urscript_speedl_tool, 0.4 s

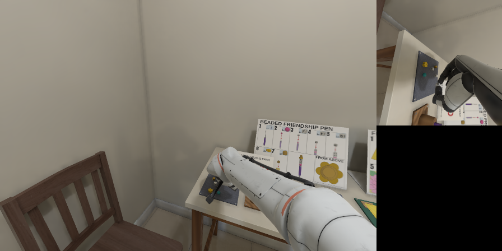R 179 474 594, 54 78 31, -49 0 87, 0, tips 25 51 154, 26 80 157, 9 61 97, -14 57 86, -29 56 77. Base. Camera 540, 0 32 95, 100 0 0

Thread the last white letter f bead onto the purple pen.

speedl(in_tool([-0.136, -0.061, -0.085, -0.23, 0.01, -0.30]), a=5)
rq_move(255)
set_thumb([0.000, 0.005, -0.003])
set_index([0.001, -0.005, -0.003])
set_middle([0.000, 0.004, -0.012])
set_ring([-0.002, 0.002, -0.006])
set_little([-0.001, 0.002, -0.006])
set_base([0.000, 0.000, 0.000])
